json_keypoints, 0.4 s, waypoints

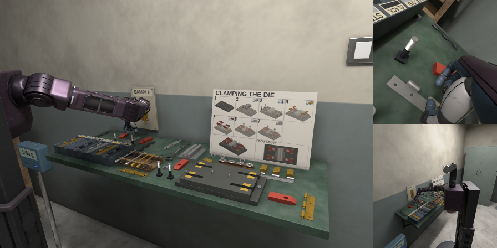R 518 -340 40, -1 1 -100, 56 83 0, 15, tips 14 20 90, 14 59 92, 5 37 62, -9 34 55, -18 33 50. Base. Camera -742 -631 469, 96 -2 -29, -3 -100 -5
{"arm": {"points": [519.2, -340.6, 160.3, 508.0, -354.1, 40.3, 527.4, -325.2, 40.3], "thumb": [13.8, 20.4, 90.4], "index": [13.9, 59.1, 92.0], "middle": [5.3, 36.7, 62.0], "ring": [-8.7, 33.7, 55.4], "little": [-18.2, 32.7, 50.0]}, "base": [0.0, 0.0, 0.000]}

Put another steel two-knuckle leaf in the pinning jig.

{"arm": {"points": [518.7, -340.5, 153.6, 508.3, -354.7, 33.6, 528.1, -325.7, 33.6], "thumb": [13.8, 19.4, 90.3], "index": [13.8, 59.1, 91.9], "middle": [5.3, 36.7, 62.1], "ring": [-8.7, 33.6, 55.4], "little": [-18.0, 32.7, 50.1]}, "base": [-0.1, -0.2, 0.000]}
